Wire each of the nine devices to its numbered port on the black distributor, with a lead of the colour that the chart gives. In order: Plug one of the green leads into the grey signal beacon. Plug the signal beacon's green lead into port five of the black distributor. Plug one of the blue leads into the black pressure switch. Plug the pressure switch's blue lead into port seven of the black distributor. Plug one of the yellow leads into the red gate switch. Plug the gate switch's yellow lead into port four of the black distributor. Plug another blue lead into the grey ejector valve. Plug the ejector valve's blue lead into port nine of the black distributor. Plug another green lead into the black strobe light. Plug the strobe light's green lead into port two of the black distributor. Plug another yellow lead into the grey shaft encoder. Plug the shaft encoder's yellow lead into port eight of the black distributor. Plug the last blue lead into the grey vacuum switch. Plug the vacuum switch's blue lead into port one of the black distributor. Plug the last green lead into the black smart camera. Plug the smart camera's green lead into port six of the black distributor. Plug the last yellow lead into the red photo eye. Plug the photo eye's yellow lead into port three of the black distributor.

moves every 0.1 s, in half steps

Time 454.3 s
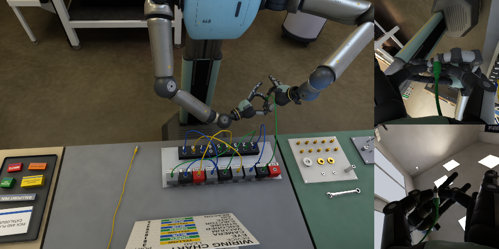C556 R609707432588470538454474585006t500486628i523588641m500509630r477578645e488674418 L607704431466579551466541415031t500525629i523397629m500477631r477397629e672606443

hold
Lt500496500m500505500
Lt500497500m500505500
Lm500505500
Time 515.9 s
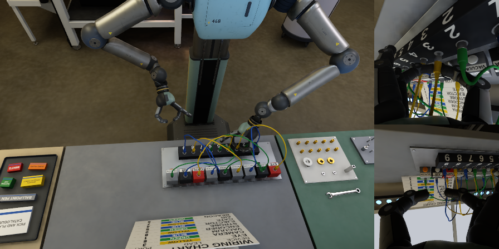C556 R494731412527558423595500533025t500478629i523603629m500520630r477600632e415647458 L576749388462584461576504435007t500514628i523422645m500490631r477423646e666645433

L505520505e493506497
L506524507e494508499
L506526509
hold
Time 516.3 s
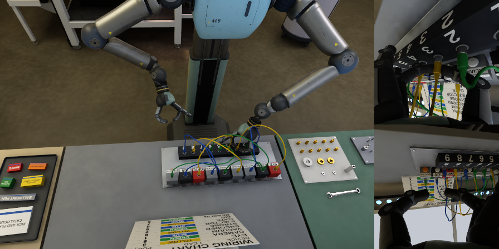C556 R494731412527558423595500533025t500478629i523603629m500520630r477600632e416647458 L576750388462584461576504435007t500514628i523422645m500490631r477423646e665646432

L506518507
L506518507
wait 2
L505512505
L503506505
L503502504
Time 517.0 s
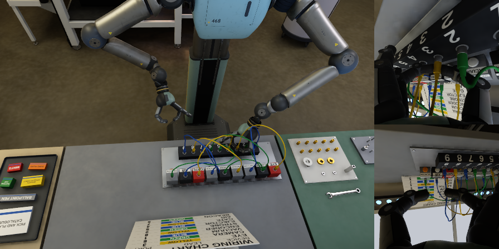C556 R494731412527558423595499533025t500478629i523603629m500520630r477600632e416647458 L576750388462584462576504435006t500514628i523422645m500490631r477423646e665646432

L502498502
L502496502
hold
hold
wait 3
